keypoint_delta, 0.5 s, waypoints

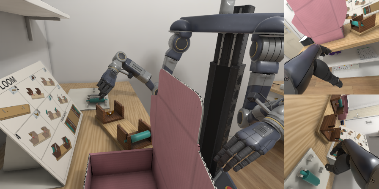R -203 315 828, -59 79 -18, 27 -2 -96, 19, tips 15 23 125, 15 71 125, 7 43 74, -10 40 66, -21 39 59. L 273 343 415, -35 93 10, 82 25 51, 96, tips 15 12 123, 21 -106 124, 4 -106 125, -13 -107 122, -28 -104 102. Base. Camera 391, 1 34 94, 100 -3 0

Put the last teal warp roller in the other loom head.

R468512557500500505494501513t500500500i499499500m500500500r500500500l500500500 L500500500500500501500500501 B500500500
